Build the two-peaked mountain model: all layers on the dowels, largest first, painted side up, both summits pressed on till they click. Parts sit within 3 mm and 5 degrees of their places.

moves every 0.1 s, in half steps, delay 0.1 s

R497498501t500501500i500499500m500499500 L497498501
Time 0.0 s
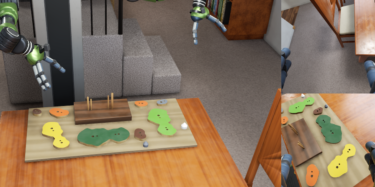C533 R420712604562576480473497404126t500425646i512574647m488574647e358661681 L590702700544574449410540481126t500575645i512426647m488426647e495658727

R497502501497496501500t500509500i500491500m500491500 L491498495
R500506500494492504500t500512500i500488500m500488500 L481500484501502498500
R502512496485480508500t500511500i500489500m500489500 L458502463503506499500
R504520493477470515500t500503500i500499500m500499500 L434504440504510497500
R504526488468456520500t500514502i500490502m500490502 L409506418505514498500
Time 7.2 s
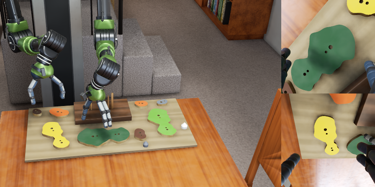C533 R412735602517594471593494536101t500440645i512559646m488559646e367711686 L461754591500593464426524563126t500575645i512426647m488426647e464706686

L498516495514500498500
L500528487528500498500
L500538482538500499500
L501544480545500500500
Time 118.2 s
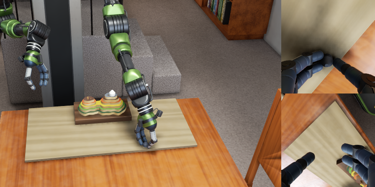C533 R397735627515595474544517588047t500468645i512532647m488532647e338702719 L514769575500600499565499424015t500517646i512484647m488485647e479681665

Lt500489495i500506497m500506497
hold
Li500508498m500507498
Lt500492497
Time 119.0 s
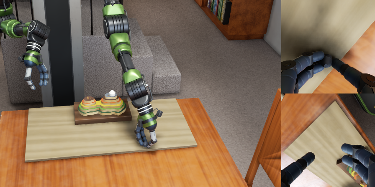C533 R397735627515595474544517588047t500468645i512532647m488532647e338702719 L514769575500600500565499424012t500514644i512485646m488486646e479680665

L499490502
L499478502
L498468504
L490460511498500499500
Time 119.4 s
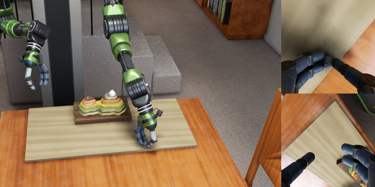C533 R397735627515595474544517588047t500468645i512532647m488532647e338702719 L514768575500600500565499424012t500514644i512485646m488486646e479681666

L478458520494500499500
L456458538488500496500
L434458556482500495500
L411456578476500495500
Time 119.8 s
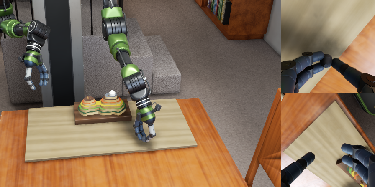C533 R397735627515595474544517588047t500468645i512532647m488532647e338702719 L513763576501600498565498424012t500514644i512485646m488486646e475687673

L395454593470500494500
L386454601467500494500
L381452606470500498500
L379452607479500501500
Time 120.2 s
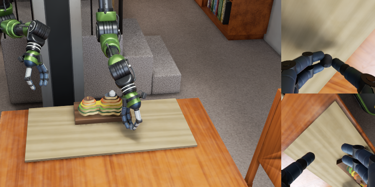C533 R397735627515595474544517588047t500468645i512532647m488532647e338702719 L497756589505598482564483425012t500514644i512485646m488486646e466700697

L380452605491502504500
L379452602508502506500
L380454601521502508500
L379458598531500509500
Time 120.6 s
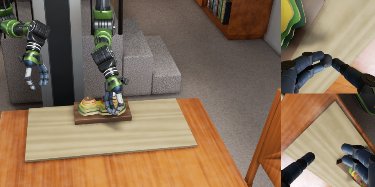C533 R397735627515595474544517588047t500468645i512532647m488532647e338702719 L478748605504597475564478427012t500514644i512485646m488486646e460704718

L381464597537500507500
L390476590538500506500
L407490578532500503500
L431502557524500501500
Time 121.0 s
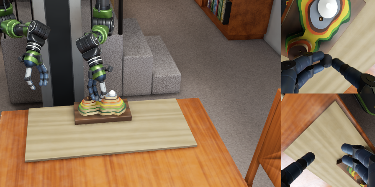C533 R397735627515595474544517588047t500468645i512532647m488532647e338702719 L460742619500600491565493424012t500514644i512485646m488486646e460704722

L457510536517500502500
L477510520
hold
hold
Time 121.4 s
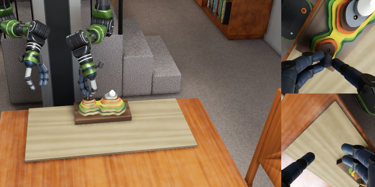C533 R397735627515595474544517588047t500468645i512532647m488532647e338702719 L451743627500600501565501424012t500514644i512485646m488486646e459704722

hold
hold
Lt500493498i500509497m500507497
L499504502
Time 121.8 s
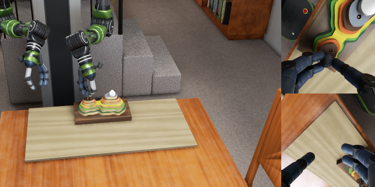C533 R397735627515595474544517588047t500468645i512532647m488532647e338702719 L450744627499600502565502424012t500514644i512485646m488486646e459704721

L499508502497500501500
L499512502
L501512503
L501512503
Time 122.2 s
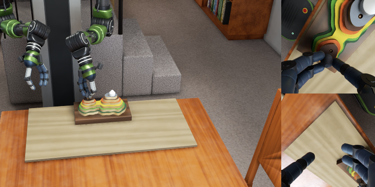C533 R397735627515595474544517588047t500468645i512532647m488532647e338702719 L450745627499600502565502424012t500515645i512485646m488487646e459704722

L501512503
L499512502
L499512502t500494498i500506498m500504498
Lt500498499i500502499m500502499
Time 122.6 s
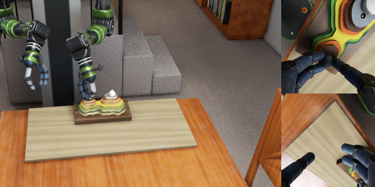C533 R397735627515595474544517588047t500468645i512532647m488532647e338702719 L450747627499600501565502424012t500515645i512485646m488487646e459704723

Lt500501500i500499500m500499500
Lt500502500i500498500m500498500
Lt500504500i500497500m500497500
Lt500505500i500496500m500496500
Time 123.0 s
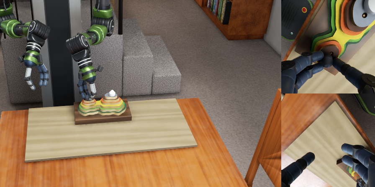C533 R397735627515595474544517588047t500468645i512532647m488532647e338702719 L450748627499600501565502424015t500516645i512483646m488485646e459704723

Lt500507500i500494500m500494500
Lt500504501i500496501m500495501
Li500496501
Li500497501m500497501
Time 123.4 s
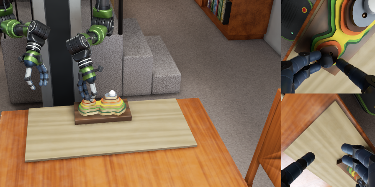C533 R397735627515595474544517588047t500468645i512532647m488532647e338702719 L450748627499600501565502424026t500522645i512479646m488480646e459704723

hold
hold
L500492500i500500501
L499480502498502499500i500501500
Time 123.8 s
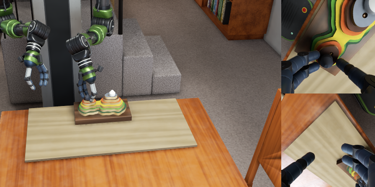C533 R397735627515595474544517588047t500468645i512532647m488532647e338702719 L450748627499600501565502424029t500523646i512477647m488478647e459704723

L498466504m500501500
L495458509497500496500
L486462520
L477474531
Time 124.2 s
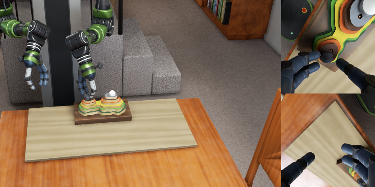C533 R397735627515595474544517588047t500468645i512532647m488532647e338702719 L450743628500600500564501424028t500523646i512478647m488478647e459704723

L477490533
L481502529
L488510519
L493514510
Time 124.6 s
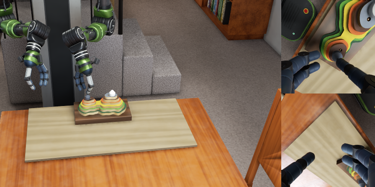C533 R397735627515595474544517588047t500468645i512532647m488532647e338702719 L446742632500600500565500424028t500523646i512478647m488479647e460704725

L496514504
L497518505
L497520505
L497520505
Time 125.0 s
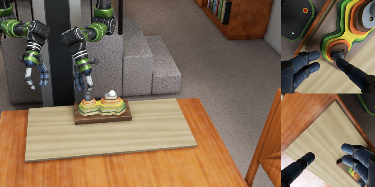C533 R397735627515595474544517588047t500468645i512532647m488532647e338702719 L446742632501600499565498424028t500523645i512478647m488479647e460704726

L497520505
hold
L498512504
L498504504
L498496504
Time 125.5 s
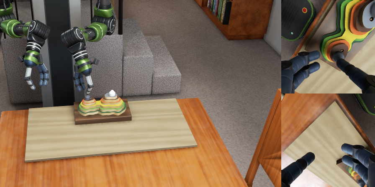C533 R397735627515595474544517588047t500468645i512532647m488532647e338702719 L446742632502600498565498424029t500524645i512478647m488479647e461704727

L500488504
L500486504
hold
hold
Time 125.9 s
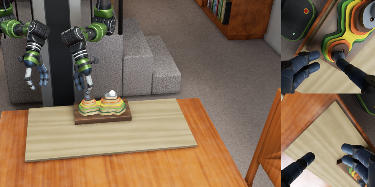C533 R397735627515595474544517588047t500468645i512532647m488532647e338702719 L446741633501600500565499424028t500523646i512478647m488479647e460704726

L499496502
hold
hold
L502496501t500504500i500497500m500496500
L506490501497500501500t500512500i500488500m500488500
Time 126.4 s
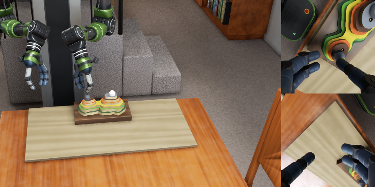C533 R397735627515595474544517588047t500468645i512532647m488532647e338702719 L446741633500600500565500424028t500523646i512478647m488479647e460704726

L525482504491498500500t500520500i500480500m500480500
L547476508482494500500t500522500i500478500m500477500
L583470513471490499500
L614466515463486497500
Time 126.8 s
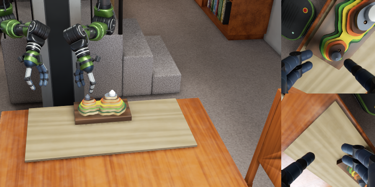C533 R397735627515595474544517588047t500468645i512532647m488532647e338702719 L449738633500600497565497424063t500541646i512461647m488461647e461704728

L639466519462484496500
L649466519465482494500
L656466525475482492500
L655466529485482490500
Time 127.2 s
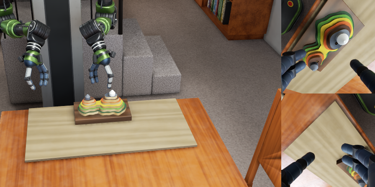C533 R397735627515595474544517588047t500468645i512532647m488532647e338702719 L468733635502598478571483432079t500549646i512453647m488452647e462702742

L653466539495482488500
L650466549499480488500
L640466564504480488500
L628470576505482491500
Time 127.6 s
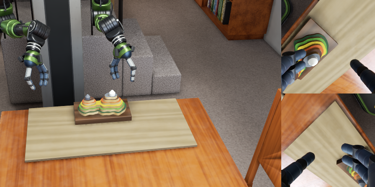C533 R397735627515595474544517588047t500468645i512532647m488532647e338702719 L492728640509596473576476440079t500549646i512453647m488452647e455701747

L603472579506484492500
L578478571507486495500
L548484551
hold
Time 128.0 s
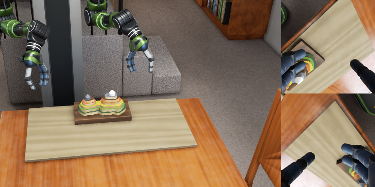C533 R397735627515595474544517588047t500468645i512532647m488532647e338702719 L509724652515596477580474446079t500549646i512453647m488452647e448701747

hold
hold
hold
hold
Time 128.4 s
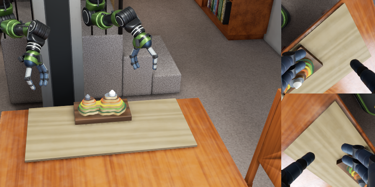C533 R397735627515595474544517588047t500468645i512532647m488532647e338702719 L513723655516596478581475448079t500549646i512453647m488452647e447701746

hold
hold
hold
hold
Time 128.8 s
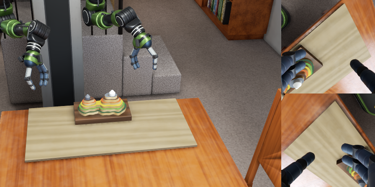C533 R397735627515595474544517588047t500468645i512532647m488532647e338702719 L513723655516596479581475448079t500549646i512453647m488452647e447701746

hold
hold
hold
hold
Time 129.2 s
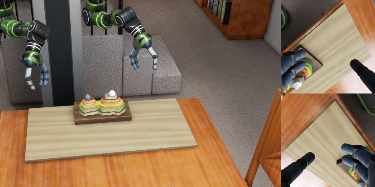C533 R397735627515595474544517588047t500468645i512532647m488532647e338702719 L513723655516596479581475448079t500549646i512453647m488452647e447701746

done
